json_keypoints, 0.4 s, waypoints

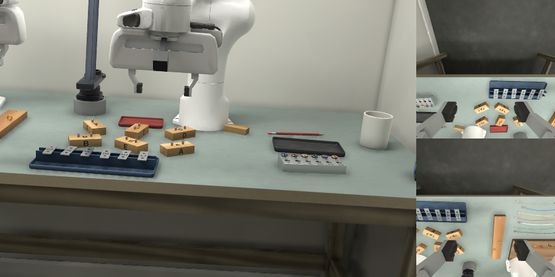R 534 -120 246, 0 0 -100, 0 -100 0, 80. L 623 270 230, 0 0 -100, 0 -100 0, 80. Camera 1575 332 438, -95 3 -30, 1 100 7
{"right": {"points": [533.5, -119.9, 365.8, 533.6, -69.9, 245.8, 533.6, -169.9, 245.8]}, "left": {"points": [622.6, 269.7, 350.0, 622.6, 219.7, 230.0, 622.7, 319.7, 230.0]}}

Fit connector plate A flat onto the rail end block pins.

{"right": {"points": [533.6, -120.1, 365.7, 533.6, -70.2, 245.7, 533.6, -170.2, 245.7]}, "left": {"points": [569.5, 158.6, 281.0, 539.7, 137.5, 164.4, 541.8, 183.4, 164.6]}}
